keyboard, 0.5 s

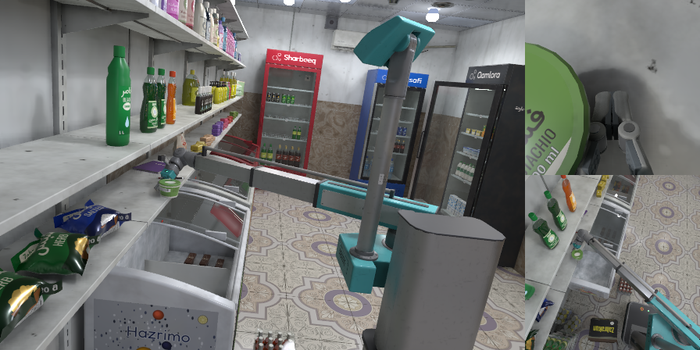R -408 504 1572, -37 63 -69, -88 0 47, 0. Camera 1646, 3 24 97, 99 -11 0

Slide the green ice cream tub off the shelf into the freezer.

> d3 s3
